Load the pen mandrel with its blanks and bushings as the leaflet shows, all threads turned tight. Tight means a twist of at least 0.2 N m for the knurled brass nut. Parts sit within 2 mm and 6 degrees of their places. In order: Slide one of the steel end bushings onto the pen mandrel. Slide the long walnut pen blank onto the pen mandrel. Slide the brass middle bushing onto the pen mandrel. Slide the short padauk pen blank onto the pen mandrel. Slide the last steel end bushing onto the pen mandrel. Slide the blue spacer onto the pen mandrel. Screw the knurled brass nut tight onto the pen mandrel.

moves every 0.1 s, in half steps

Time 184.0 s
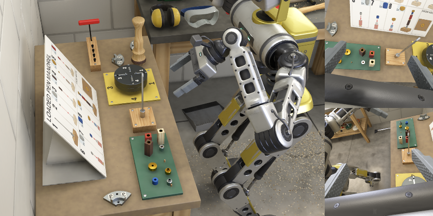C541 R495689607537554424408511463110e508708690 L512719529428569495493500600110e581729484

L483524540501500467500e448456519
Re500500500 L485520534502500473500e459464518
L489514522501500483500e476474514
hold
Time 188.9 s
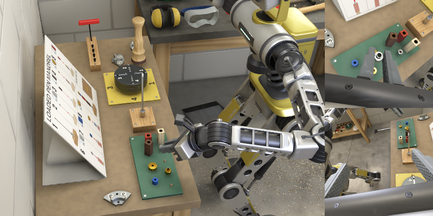C541 R495689607537554424408511463110e508708690 L506753498436566539552500585015e612730479

L472452581502468501500e476492498
L474452579503468500500
L474452579501468498500
L472454578501466498500
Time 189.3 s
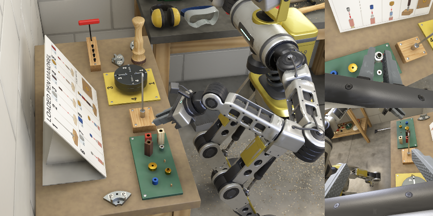C541 R495689607537554424408511463110e508708690 L501744514429566525533500594015e603730479

L473452577502466501500
L475450575502466501500
L475452575500466500500
L475458578500468500500
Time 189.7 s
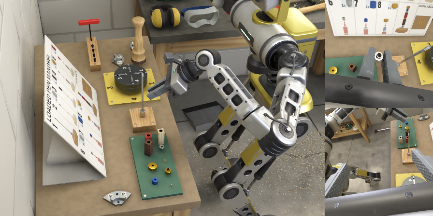C541 R495689607537554424408511463110e508708690 L494732533425566504505500600015e579729484

L475464578500470500500
L477476572500474500500
L481488564502478501500
L487498551502484501500
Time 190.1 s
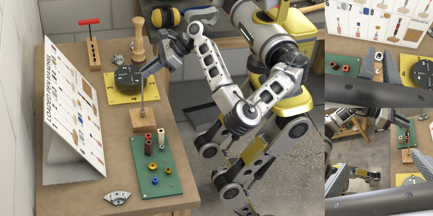C541 R495689607537554424408511463110e508708690 L489726549425565489485500599015e558723497

L491502536500490500500
L495502519
hold
hold
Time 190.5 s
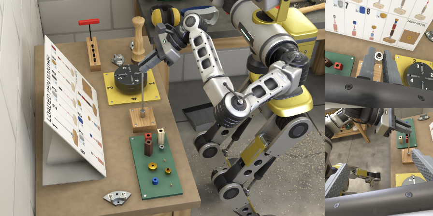C541 R495689607537554424408511463110e508708690 L487727554426565485480500598015e553721502

hold
hold
L500508500
L497514500
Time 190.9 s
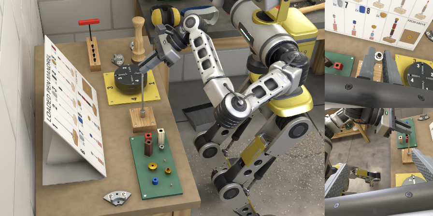C541 R495689607537554424408511463110e508708690 L487727554426565485481500598015e553722501

L497516500
L500518500
L500530500
L497544500
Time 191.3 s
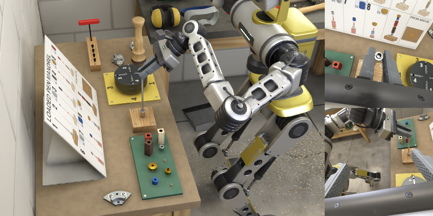C541 R495689607537554424408511463110e508708690 L487733554426565485481500598015e554725501

L500554500
L500562500
L499562502
L499562502
